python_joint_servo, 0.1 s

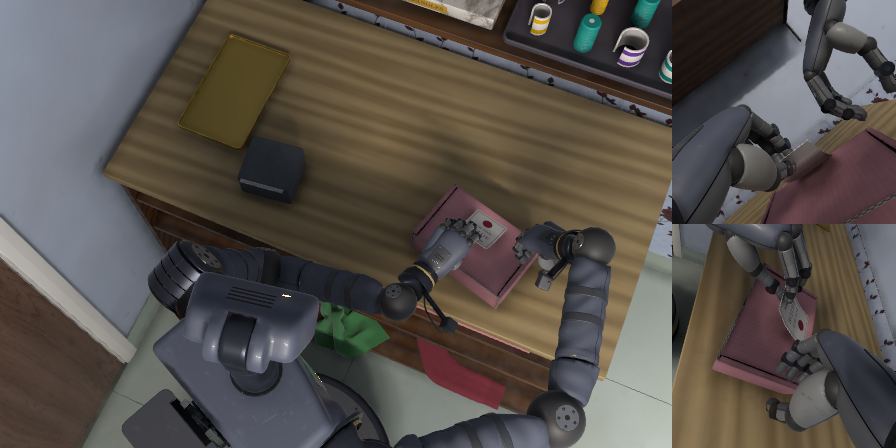R joints 78 27 -76 63 101 -77 -55, 616 -125 129, -4 -14 -99, 4 99 -14, 31, tips 15 23 124, 21 70 125, 4 70 126, -12 71 122, -27 72 109. L joints 25 8 -58 107 -51 -74 62, 564 -3 138, 74 10 -67, -67 -1 -74, 0, tips 15 -42 124, 21 -54 124, 4 -52 124, -12 -48 121, -28 -52 109. Torso joints 666. Base. Camera -17 -334 1749, 23 31 -92, 74 -67 -4
right.servo_j([1.356, 0.474, -1.319, 1.093, 1.764, -1.349, -0.968])
right.gripper.move(0.031)
right.move_thumb(0.015, 0.023, 0.124)
right.move_index(0.021, 0.070, 0.125)
right.move_middle(0.004, 0.070, 0.126)
right.move_ring(-0.012, 0.071, 0.122)
right.move_little(-0.027, 0.072, 0.109)
left.servo_j([0.429, 0.136, -1.004, 1.867, -0.884, -1.286, 1.078])
left.gripper.move(0.000)
left.move_thumb(0.015, -0.042, 0.124)
left.move_index(0.021, -0.054, 0.124)
left.move_middle(0.004, -0.052, 0.124)
left.move_ring(-0.012, -0.048, 0.121)
left.move_little(-0.028, -0.052, 0.109)
torso.move(0.666)
base.move(0.000, 0.000, 0.000)

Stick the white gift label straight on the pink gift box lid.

right.servo_j([1.354, 0.387, -1.324, 1.064, 1.733, -1.321, -0.916])
left.servo_j([0.398, 0.146, -1.028, 1.858, -0.923, -1.282, 1.118])
left.move_thumb(0.016, -0.053, 0.120)
left.move_index(0.020, -0.045, 0.121)
left.move_middle(0.004, -0.047, 0.121)
